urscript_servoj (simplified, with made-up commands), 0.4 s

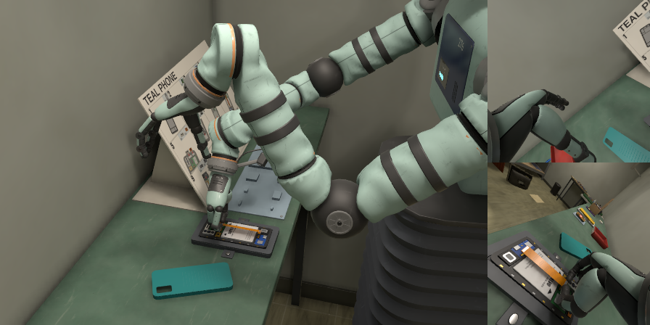R joints 54 15 -58 63 88 -60 -19, 488 44 25, 0 -1 -100, 22 98 -1, 1, tips 15 28 91, 16 47 91, 5 37 53. L joints 47 7 4 105 61 -146 67, 535 187 284, 0 0 -100, -100 0 0, 81, tips 13 10 103, 18 -89 104, 3 -90 105. Torso joints 356. Base. Camera 346 899 695, 9 -86 -51, -99 -11 1
right: servoj([0.9351, 0.2683, -1.0047, 1.0915, 1.5435, -1.0423, -0.3393])
right: rq_move(251)
right: set_thumb([0.015, 0.028, 0.091])
right: set_index([0.016, 0.047, 0.091])
right: set_middle([0.005, 0.037, 0.053])
left: servoj([0.8165, 0.1176, 0.0724, 1.8300, 1.0610, -2.5396, 1.1725])
left: rq_move(0)
left: set_thumb([0.013, 0.010, 0.103])
left: set_index([0.018, -0.089, 0.104])
left: set_middle([0.003, -0.090, 0.105])
set_torso([0.356])
set_base([0.000, 0.000, 0.0000])

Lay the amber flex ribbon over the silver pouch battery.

right: servoj([0.9343, 0.2724, -1.0027, 1.0928, 1.5464, -1.0428, -0.3430])
right: rq_move(255)
right: set_thumb([0.015, 0.035, 0.087])
right: set_index([0.017, 0.043, 0.090])
right: set_middle([0.005, 0.037, 0.052])
